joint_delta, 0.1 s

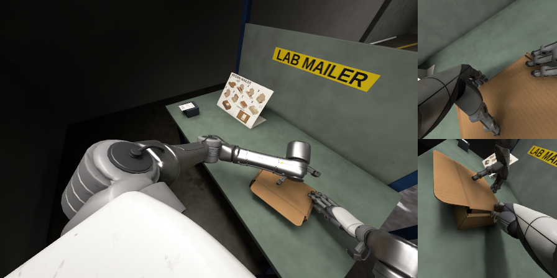R joints 52 63 -95 115 14 -27 62, 546 -179 911, 4 4 -100, 71 71 6, 39, tips 30 105 101, 29 154 106, 5 165 110, -19 157 105. L joints 47 22 -59 94 32 -88 68, 626 20 932, -27 1 -96, -96 1 27, 104, tips 9 10 133, 25 -112 134, 6 -113 136, -11 -114 131. Torso joints 865. Base. Camera 115 55 1565, 51 48 -72, 69 -73 0

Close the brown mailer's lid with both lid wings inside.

R531507481520532484494498t499500501i499499501m501497503r499500501 L485501489506473513510500t500500500i500500500m500500500r499500500 B500500500
